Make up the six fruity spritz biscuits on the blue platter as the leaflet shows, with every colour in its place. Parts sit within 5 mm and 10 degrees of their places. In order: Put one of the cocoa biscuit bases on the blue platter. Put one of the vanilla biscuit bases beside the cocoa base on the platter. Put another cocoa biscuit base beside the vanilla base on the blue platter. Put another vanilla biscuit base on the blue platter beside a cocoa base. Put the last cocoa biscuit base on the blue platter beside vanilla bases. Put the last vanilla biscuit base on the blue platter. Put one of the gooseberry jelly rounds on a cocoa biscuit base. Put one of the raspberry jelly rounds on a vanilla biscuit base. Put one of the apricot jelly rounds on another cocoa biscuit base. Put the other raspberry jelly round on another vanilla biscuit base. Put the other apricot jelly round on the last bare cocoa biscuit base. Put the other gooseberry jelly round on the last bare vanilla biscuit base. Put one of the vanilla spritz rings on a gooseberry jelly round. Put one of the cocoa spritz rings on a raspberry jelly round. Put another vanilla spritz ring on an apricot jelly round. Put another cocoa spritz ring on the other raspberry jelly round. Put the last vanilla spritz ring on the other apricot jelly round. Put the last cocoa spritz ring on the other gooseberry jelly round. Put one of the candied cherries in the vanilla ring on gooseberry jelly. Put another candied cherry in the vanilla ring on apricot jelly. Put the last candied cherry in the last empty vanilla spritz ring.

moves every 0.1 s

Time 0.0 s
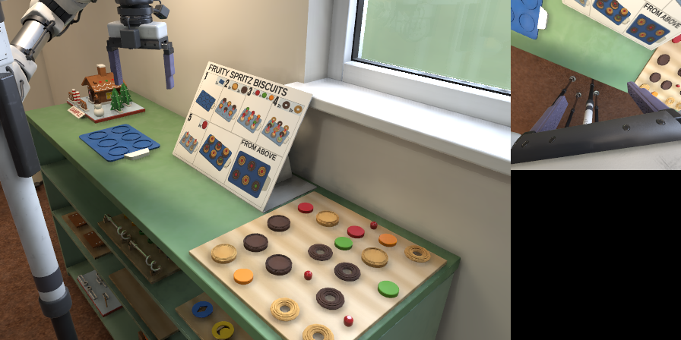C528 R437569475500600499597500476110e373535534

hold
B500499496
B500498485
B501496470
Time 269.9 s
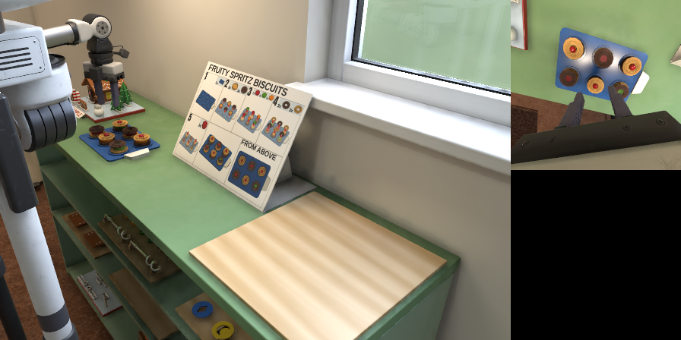C528 R386608567500600500593500463045e329561498

R514468517
R509478511
R505488506
hold
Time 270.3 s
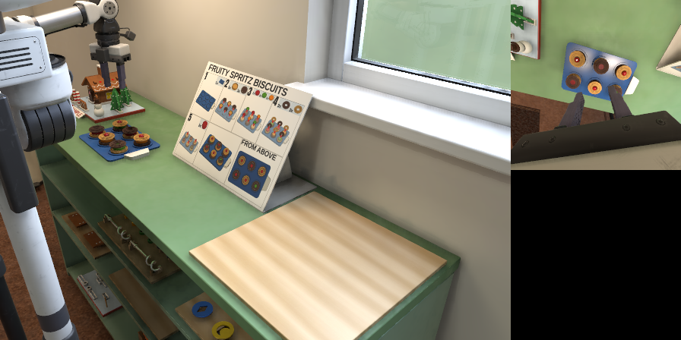C528 R390598572500600500593500463045e335555503

hold
hold
hold
R501505494500500500518
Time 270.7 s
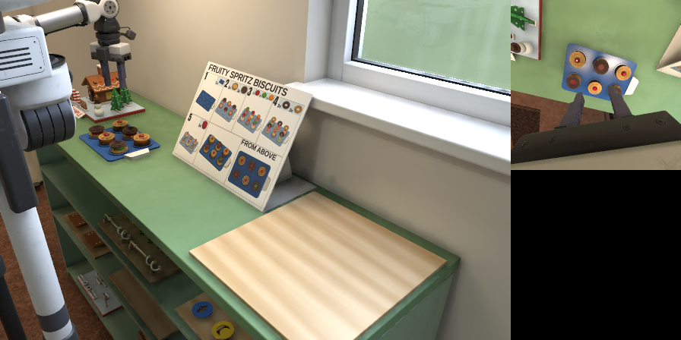C528 R390598572500600500593500463045e335555503

R503512487
R504523477
R505532469
R505537465500500500500
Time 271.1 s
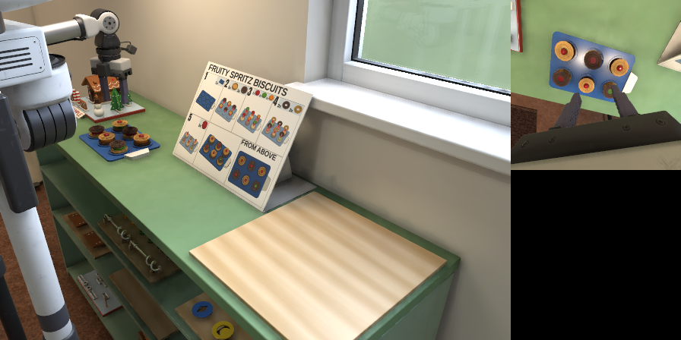C528 R392609561500600500593500463062e330560499

R504538465
R504538467500500500500
R503535471
R502526479
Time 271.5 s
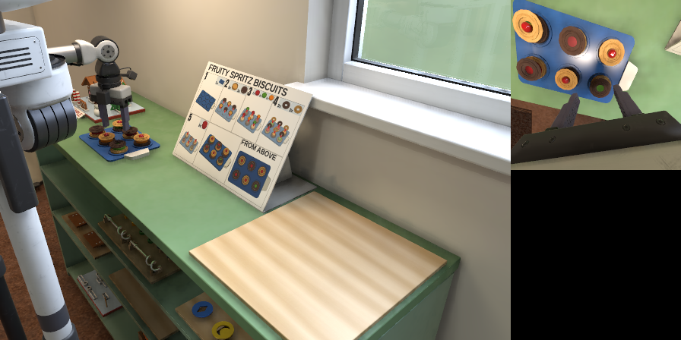C528 R393625548500600500593500463063e323567492

R501515487
R501507494
hold
hold
hold
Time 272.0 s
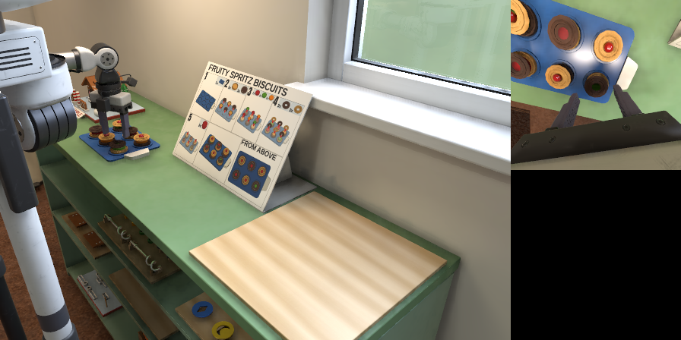C528 R394627545500600500593500463063e322569491

R500500500
R500502500
R500513500e499511500
R500524500
R500526500
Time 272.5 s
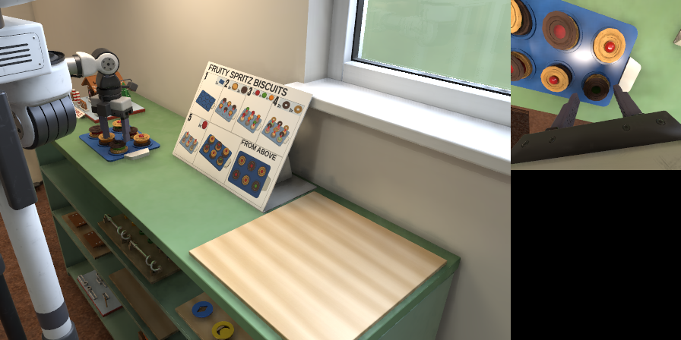C528 R394632545500600500593500463063e322573491

R500521500
R500513500
R500508500
R500504500
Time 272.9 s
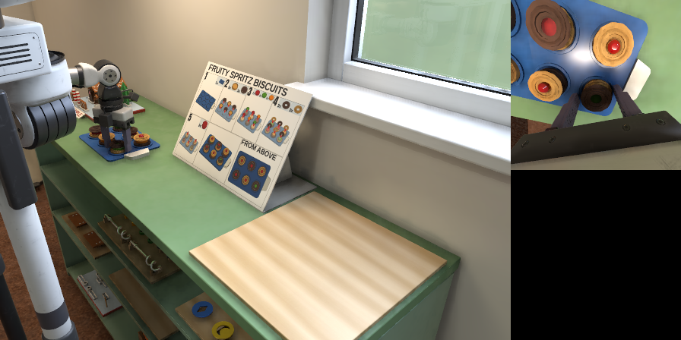C528 R394639545500600500593500463063e322576491

hold
hold
R500500500500500500497
hold
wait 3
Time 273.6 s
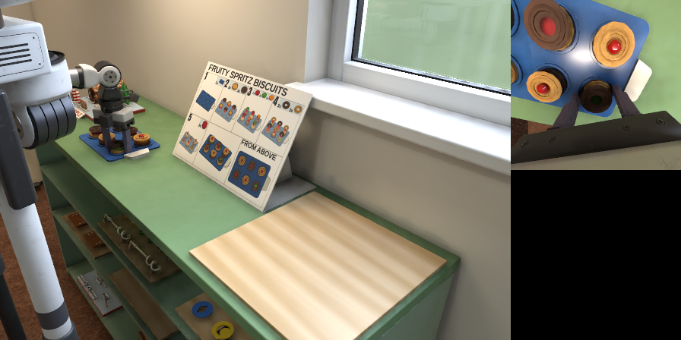C528 R394640545500600500593500463060e322576491

R500500500500500500497
hold
R500500500500500500497
hold
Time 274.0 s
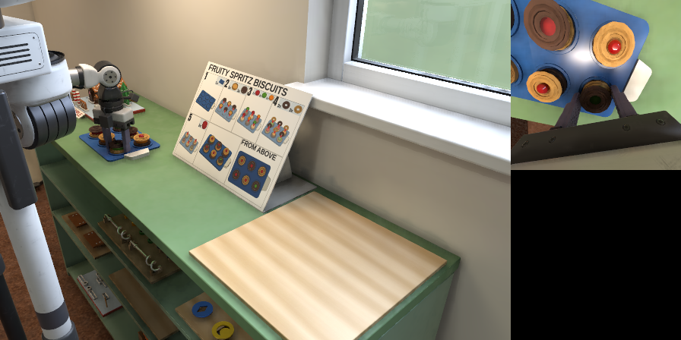C528 R394640545500600500593500463054e322576491

R500500500500500500497
hold
R500500500500500500497
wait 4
R500500500500500500512
hold
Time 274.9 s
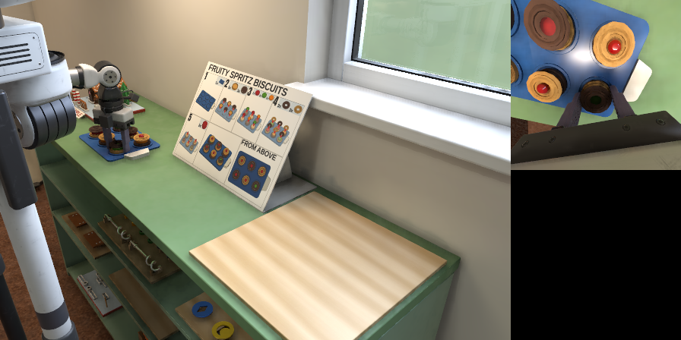C528 R394640545500600500593500463050e322576491

hold
hold
hold
hold
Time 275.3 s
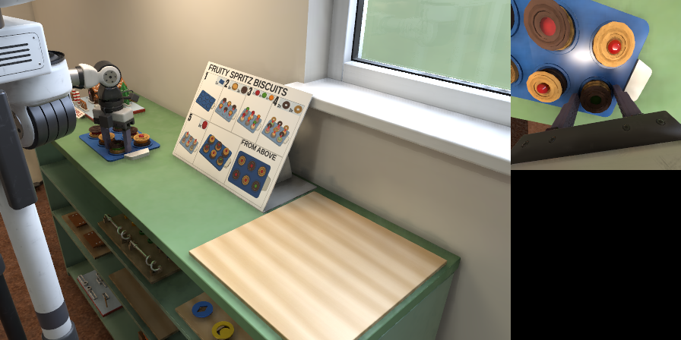C528 R394640545500600500593500463062e322576491

R500495500
R500487500
R500474500
R500460500
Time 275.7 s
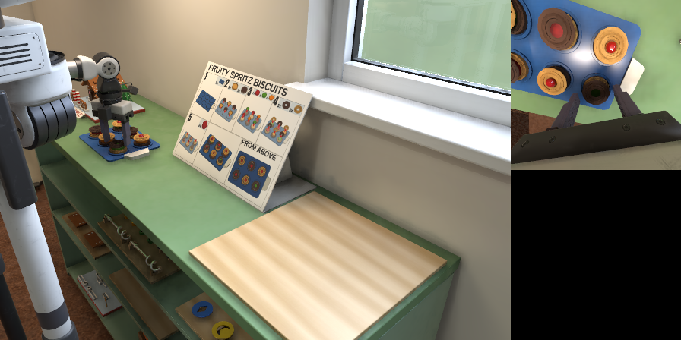C528 R394631545500600500593500463062e322573491

R499453505
R497454515
R496458526
R494463534
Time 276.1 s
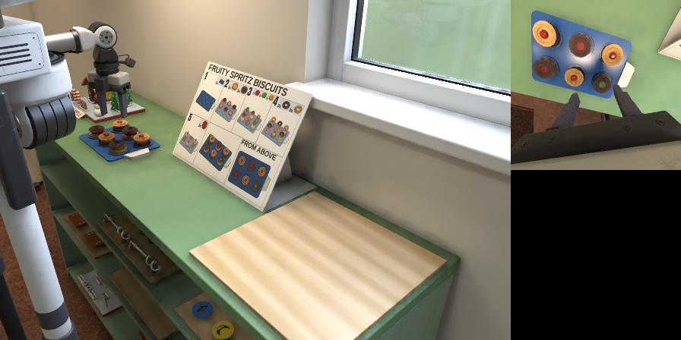C528 R392612553500600500593500463062e324563493

R493466538
R493470538
R494476532500500500500
R496484522
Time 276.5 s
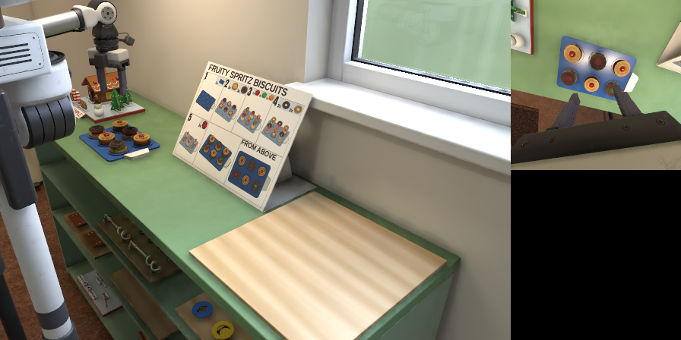C528 R390600568500600500593500463062e332557500

R498491512
hold
hold
hold
